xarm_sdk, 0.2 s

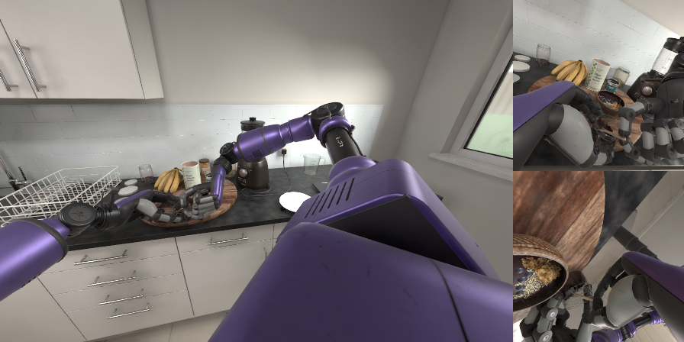R 707 -407 114, 47 86 -22, -72 23 -65, 0, tips 29 71 195, 33 93 198, 12 79 110, -17 75 98, -39 74 89. L 761 -417 71, -48 -67 -56, -81 58 0, 74, tips 26 -30 218, 41 -132 220, 11 -129 219, -17 -75 98, -39 -74 89. Camera 110 -77 569, 50 -76 -41, -83 -55 1
right.set_servo_cartesian([706.7, -407.3, 114.0, -108.4, 46.6, -42.2])
right.set_gripper_position(0)
right.move_thumb(29.1, 71.2, 194.7)
right.move_index(33.1, 93.3, 198.3)
right.move_middle(11.6, 79.1, 110.0)
right.move_ring(-17.2, 74.9, 97.9)
right.move_little(-38.6, 73.7, 89.2)
left.set_servo_cartesian([760.8, -417.4, 71.3, 179.8, -56.1, -125.4])
left.set_gripper_position(377)
left.move_thumb(26.0, -29.7, 217.7)
left.move_index(41.4, -131.5, 219.7)
left.move_middle(11.4, -129.2, 219.4)
left.move_ring(-17.5, -75.1, 97.7)
left.move_little(-38.9, -73.7, 89.0)

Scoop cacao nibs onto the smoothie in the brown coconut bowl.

right.set_servo_cartesian([697.2, -403.4, 113.6, -107.5, 38.0, -41.6])
right.move_thumb(31.9, 85.6, 187.9)
right.move_index(34.5, 79.9, 190.8)
right.move_middle(11.6, 79.2, 110.0)
right.move_ring(-17.4, 75.4, 97.3)
right.move_little(-37.8, 73.6, 89.3)
left.set_servo_cartesian([760.9, -417.3, 70.4, 180.0, -56.0, -125.4])
left.set_gripper_position(300)
left.move_thumb(25.5, -45.6, 215.7)
left.move_index(40.2, -122.6, 218.5)
left.move_middle(11.2, -122.1, 217.2)
left.move_ring(-18.1, -75.1, 97.6)
left.move_little(-38.2, -73.6, 89.1)
